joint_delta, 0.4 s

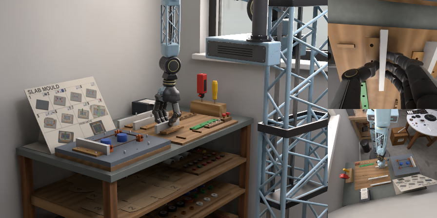R joints -8 63 -1 115 -66 -2 61, 595 62 925, 5 2 -100, 98 21 5, 10, tips 0 -17 175, 30 15 178, 0 16 178, -30 16 178. Torso joints 830. Base. Camera -1216 1608 1543, 75 -63 -23, -64 -76 -1

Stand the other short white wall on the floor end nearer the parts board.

R533475535513493533490490t500525487i500486494m500486494r500485494 B500500500
